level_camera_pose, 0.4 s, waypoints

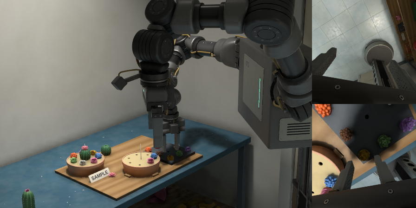R 42 820 1945, -1 100 0, 93 1 38, 44. L -11 446 1151, 0 100 0, -11 0 99, 110. Camera 897, -1 31 95, 100 2 0
R510705736499600500593501538044 L497611538500600500489500599110

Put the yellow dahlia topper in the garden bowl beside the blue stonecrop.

R511713736500600500592500538044
